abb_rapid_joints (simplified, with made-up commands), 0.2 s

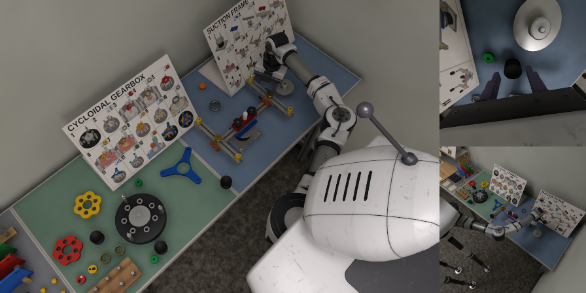R joints 78 90 -94 64 -82 90 -125, 680 -440 64, -4 12 -99, -93 -36 0, 54. Torso joints 681. Base. Camera 215 292 1227, 31 -33 -89, -70 -71 1
MoveAbsJ [78.0,90.1,-94.5,64.0,-82.0,90.1,-125.2], v10, fine, tool0;
g_MoveTo 54.1;
Set_torso [681.3];
Set_base [0.0,0.0,0.0];

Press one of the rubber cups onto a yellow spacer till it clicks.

MoveAbsJ [77.9,88.5,-95.6,64.3,-83.2,88.4,-124.9], v150, fine, tool0;
Set_base [0.0,-0.1,0.0];
